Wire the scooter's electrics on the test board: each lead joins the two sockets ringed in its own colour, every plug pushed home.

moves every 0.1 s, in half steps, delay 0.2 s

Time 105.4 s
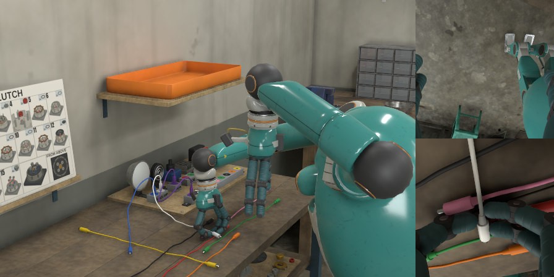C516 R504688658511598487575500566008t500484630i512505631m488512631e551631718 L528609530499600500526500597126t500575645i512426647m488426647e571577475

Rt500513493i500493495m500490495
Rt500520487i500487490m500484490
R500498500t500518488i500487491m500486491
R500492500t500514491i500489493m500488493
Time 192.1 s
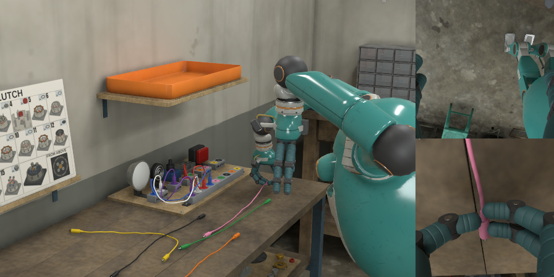C516 R551679753507599510418500557003t500488630i512506630m488510631e613596775 L545609561500600500527500596126t500575645i512426647m488426647e587577505

R472476509470542528500
R470478508470540534500
R468480506472538539500
R464482506476534543500t500517489
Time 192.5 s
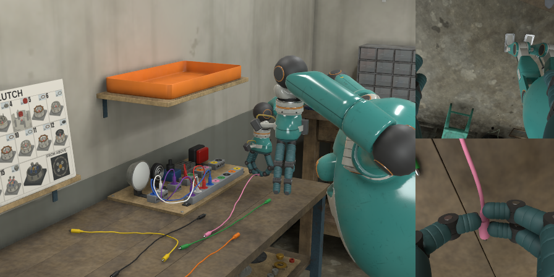C516 R544672754488599490437500578003t500488630i512506630m488510631e623591776 L545609561500600500527500596126t500575645i512426647m488426647e587577505

R462484506476530545500t500516489
R460484506477528549500t500518487i500487492m500484490
R456486506479526551500t500520485i500485490m500482488
R454488504481522553500t500521483i500483489m500480487
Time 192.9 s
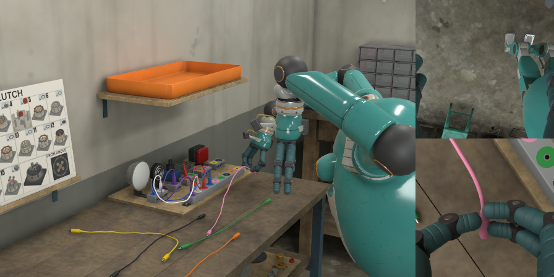C516 R535667755453586478459501591003t500488630i512506630m488510631e632587775 L545609561500600500527500596126t500575645i512426647m488426647e587577505

R452490505485522555500
R450492503487524555500
R452494501489526554500
R454494502493526550500
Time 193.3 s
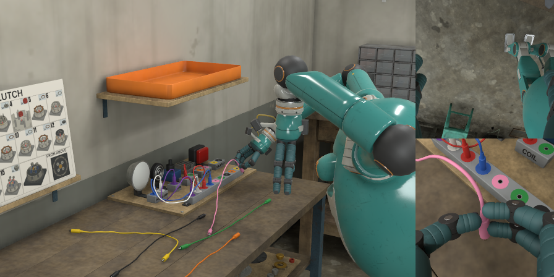C516 R524664757420557480476500597002t500488630i512506630m488510632e632590776 L545609561500600500527500596126t500575645i512426647m488426647e587577505

R454496504496526544500
R452498503498524536500t500521484i500485490m500481488
R452502503501518522500t500518487i500487492m500484490
R454504504501510512500t500516489i500488493m500485491
